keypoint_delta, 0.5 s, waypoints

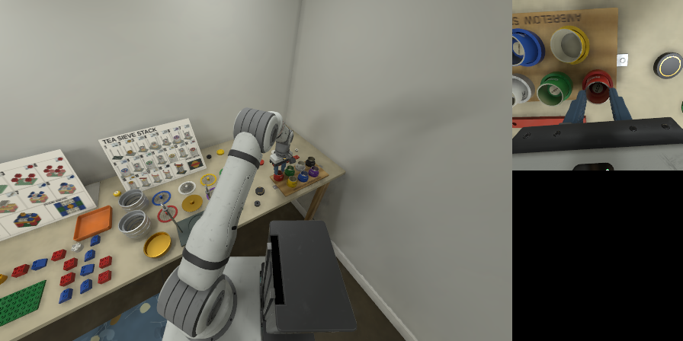R 127 671 650, 0 100 0, -85 0 -52, 36. Base. Head -90 46. Camera 738, 0 72 70, 100 0 0

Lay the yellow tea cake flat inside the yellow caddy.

R488410498502500513499500490 B500500500 E501500
